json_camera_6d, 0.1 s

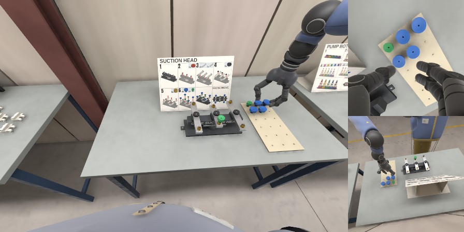R 487 -86 678, 0 67 75, 83 42 -38, 43, tips 0 -34 176, 15 32 178, -15 32 178. Base. Camera 577, -1 -66 -75
{"arm": {"position": [0.487, -0.086, 0.678], "rotation": [0.565, -0.617, 0.548, 0.825, 0.419, -0.379], "gripper": 0.043, "thumb": [0.000, -0.034, 0.176], "index": [0.015, 0.032, 0.178], "middle": [-0.015, 0.032, 0.178]}, "base": [0.000, 0.000, 0.000]}

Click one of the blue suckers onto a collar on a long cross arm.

{"arm": {"position": [0.515, -0.074, 0.716], "rotation": [0.565, -0.627, 0.537, 0.825, 0.416, -0.382], "gripper": 0.043, "thumb": [0.000, -0.034, 0.176], "index": [0.015, 0.032, 0.178], "middle": [-0.015, 0.032, 0.178]}, "base": [0.000, 0.000, 0.000]}
